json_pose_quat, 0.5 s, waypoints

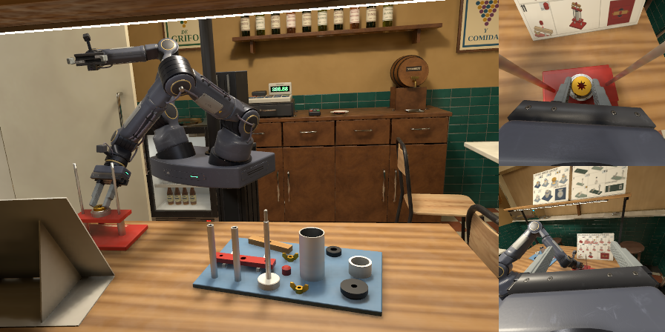R 272 -356 559, 70 71 -7, 71 -71 -3, 110. L 533 -6 119, 66 16 -74, 23 -97 0, 39. Base. Camera 1171 990 491, -80 -55 -25, -55 83 -5
{"right": {"position": [0.272, -0.356, 0.559], "rotation": [0.272, -0.679, -0.271, -0.626], "gripper": 0.110}, "left": {"position": [0.533, -0.006, 0.119], "rotation": [0.042, -0.925, -0.108, -0.361], "gripper": 0.039}, "base": [0.000, 0.000, 0.000]}

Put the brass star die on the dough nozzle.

{"right": {"rotation": [0.271, -0.678, -0.272, -0.626]}, "left": {"gripper": 0.050}}
